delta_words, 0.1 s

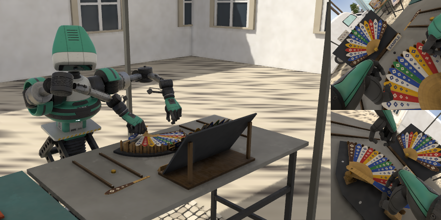R -155 680 1870, 5 99 13, 95 -1 -30, 8, tips 18 30 106, 18 62 108, 7 43 68, -10 41 61, -22 40 55. L 21 638 1924, 1 100 0, -35 0 94, 18, tips 17 -24 106, 17 -70 108, 7 -43 74, -10 -41 66, -21 -39 59. Base. Camera 757, 0 28 96, 100 1 0

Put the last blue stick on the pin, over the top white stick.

R down 4 away 1 ccw 1 close 3t500502499i500497499m500500500r500500500l500500500 L right 0 open 1t499500500i500500500m500500500r500500500l500500500 B500500500
